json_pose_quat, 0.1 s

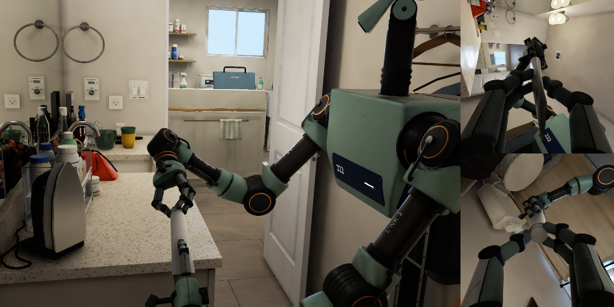R 529 -113 178, -4 87 -48, -84 24 49, 13, tips 0 -15 145, 12 16 146, -12 14 145. L 527 -7 123, 0 -87 50, 6 50 87, 6, tips 0 12 145, 12 -10 146, -12 -10 146. Camera 653 908 551, -23 -95 -22, -97 23 4
{"right": {"position": [0.529, -0.113, 0.178], "rotation": [0.227, -0.419, 0.753, 0.455], "gripper": 0.013, "thumb": [0.000, -0.015, 0.145], "index": [0.012, 0.016, 0.146], "middle": [-0.012, 0.014, 0.145]}, "left": {"position": [0.527, -0.007, 0.123], "rotation": [0.865, 0.501, 0.013, -0.026], "gripper": 0.006, "thumb": [0.000, 0.012, 0.145], "index": [0.012, -0.010, 0.146], "middle": [-0.012, -0.010, 0.146]}}

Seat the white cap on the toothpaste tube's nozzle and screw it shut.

{"right": {"position": [0.529, -0.112, 0.177], "rotation": [0.151, -0.268, 0.814, 0.493], "gripper": 0.000, "thumb": [0.000, 0.015, 0.127], "index": [0.012, -0.011, 0.133], "middle": [-0.012, -0.010, 0.134]}, "left": {"position": [0.527, -0.008, 0.124], "rotation": [0.865, 0.500, 0.012, -0.026], "gripper": 0.000, "thumb": [0.000, -0.018, 0.126], "index": [0.012, 0.019, 0.130], "middle": [-0.012, 0.015, 0.132]}}
